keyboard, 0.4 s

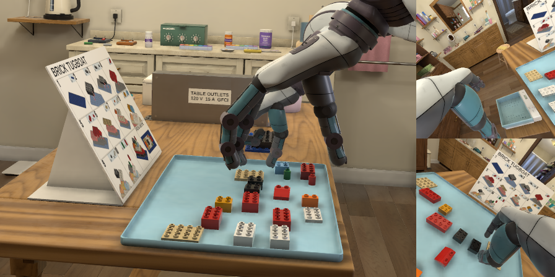R 117 371 1434, -1 100 0, -100 -1 6, 22, tips 22 28 153, 22 88 155, 9 54 93. L 111 224 895, 0 100 0, 100 0 7, 119, tips 22 14 152, 30 -130 154, 6 -130 154. Base. Camera 438, 1 23 97, 100 -4 0

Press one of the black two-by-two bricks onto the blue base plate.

R> a2 f8 s9 x1
